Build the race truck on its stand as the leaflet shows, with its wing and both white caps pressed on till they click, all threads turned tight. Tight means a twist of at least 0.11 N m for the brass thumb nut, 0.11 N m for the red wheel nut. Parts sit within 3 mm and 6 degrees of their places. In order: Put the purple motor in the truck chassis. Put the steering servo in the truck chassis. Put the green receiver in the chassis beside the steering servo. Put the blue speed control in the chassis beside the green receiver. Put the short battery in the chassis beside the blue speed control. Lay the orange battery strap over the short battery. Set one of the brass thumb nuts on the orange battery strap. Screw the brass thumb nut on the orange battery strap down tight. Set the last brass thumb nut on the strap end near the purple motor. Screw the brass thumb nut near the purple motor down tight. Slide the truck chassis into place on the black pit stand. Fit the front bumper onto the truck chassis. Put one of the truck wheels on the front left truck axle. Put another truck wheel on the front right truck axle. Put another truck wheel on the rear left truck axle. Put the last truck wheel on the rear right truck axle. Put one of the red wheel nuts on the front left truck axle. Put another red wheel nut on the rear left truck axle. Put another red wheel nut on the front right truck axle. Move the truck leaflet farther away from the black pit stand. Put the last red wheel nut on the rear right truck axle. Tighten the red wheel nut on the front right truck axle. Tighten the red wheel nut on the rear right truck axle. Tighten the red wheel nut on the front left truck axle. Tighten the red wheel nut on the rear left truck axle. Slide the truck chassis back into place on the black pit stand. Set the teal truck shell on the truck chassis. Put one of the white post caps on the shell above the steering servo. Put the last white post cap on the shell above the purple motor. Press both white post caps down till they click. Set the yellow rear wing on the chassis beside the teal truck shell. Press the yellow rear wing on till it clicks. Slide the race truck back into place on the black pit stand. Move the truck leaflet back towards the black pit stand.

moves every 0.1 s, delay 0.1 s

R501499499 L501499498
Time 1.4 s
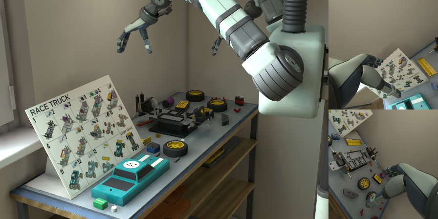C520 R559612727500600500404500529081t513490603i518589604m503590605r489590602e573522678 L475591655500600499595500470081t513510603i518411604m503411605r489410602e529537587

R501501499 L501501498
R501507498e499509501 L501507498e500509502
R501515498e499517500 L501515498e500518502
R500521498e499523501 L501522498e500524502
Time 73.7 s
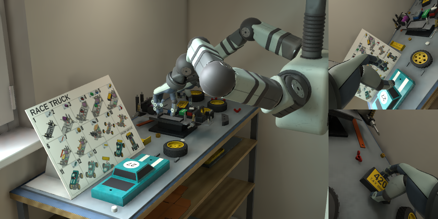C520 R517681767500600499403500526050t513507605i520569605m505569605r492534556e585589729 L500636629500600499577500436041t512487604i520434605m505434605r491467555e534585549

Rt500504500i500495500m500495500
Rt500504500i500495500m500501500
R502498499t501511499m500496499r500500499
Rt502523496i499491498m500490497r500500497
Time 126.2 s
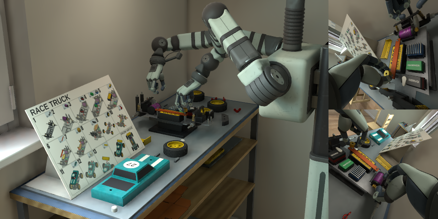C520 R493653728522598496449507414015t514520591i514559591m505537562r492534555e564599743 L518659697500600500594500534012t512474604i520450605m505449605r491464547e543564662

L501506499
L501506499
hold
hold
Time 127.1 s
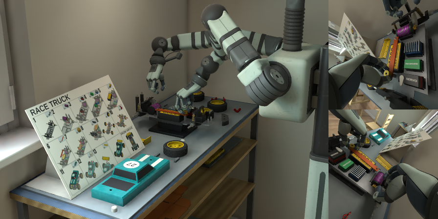C520 R493653728522598496449507414015t514520591i514559591m505537562r492534555e564599743 L518661697500600499595500532011t512474604i520451605m505450605r491464547e542566663

L501500499499539500500t501485495i499506498m500507497
L501500499499548500500t500490497i500504499m500505498
L501500499500552499500t500489497i499505499e470494456
L501500499500553499500t500490497i499504499
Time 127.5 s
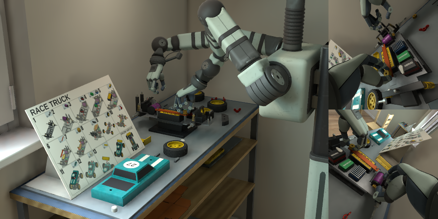C520 R493653728521598496449507414015t514520591i514559591m505537562r492534555e564599743 L518661697500600498594499465011t513473604i520450605m505449605r491464547e535560649

L501501499500552500500i499505498e469502445
L501501499500551500500t501487496i499506498m500507497e484499453
L502500499500551500500t501486495e486502458
L502500499500551500500i499506498
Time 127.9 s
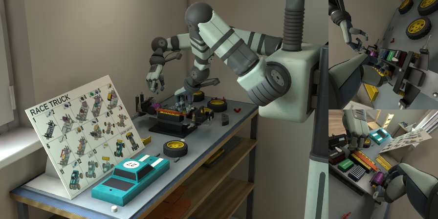C520 R493653728522598496449507414015t514520591i514559591m505537562r492534555e564599743 L519661697499600498547499412011t513473604i520450605m505449605r491464547e527560629

L501500499500553500500
L501500499500553500500t500488497
L502500500500554500500t501487496m500508497
L502500500500554501500
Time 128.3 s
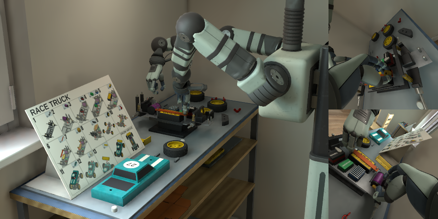C520 R493653728522598496449507414015t514520591i514559591m505537562r492534555e564599743 L519661697499600499474499403011t512473604i520450605m505449605r491464547e520567621

L502500499500554501500
L501500499500553500500
L501500499499554500500t501488496m499507497
L501500499499553500500t501486496m499508497
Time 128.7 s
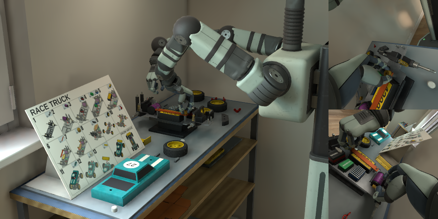C520 R493653728522598496449507414015t514520591i514559591m505537562r492534555e564599743 L519661697499600501419499441011t513473604i520450605m505449605r491464547e519570629

L502500499499552500500
L501500499500552500500m500507497
L501500498500553500500
L501500498500553501500
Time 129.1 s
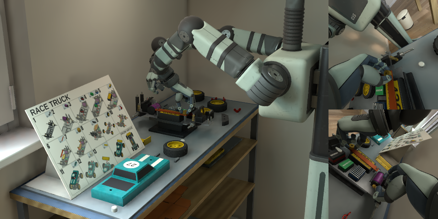C520 R493653728522598496449507414015t514520591i514559591m505537562r492534555e564599743 L518661697500600502402500522010t513473604i520451605m504450605r491464547e525573652

L501500499499547501500
L501500499499537500500
L501500498500522500500
L501500498500510500500
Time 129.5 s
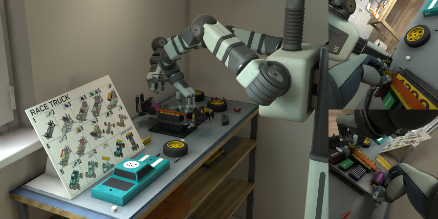C520 R493653729522598496449507414015t514520591i514559591m505537562r492534555e564599743 L518662697500600501428500569011t513473604i520451605m504450605r491464547e536574666

Lt500488496m500505498
Lt500487496m500506498
Lt500488496m500505498
Lt500495499i499502499m500502499
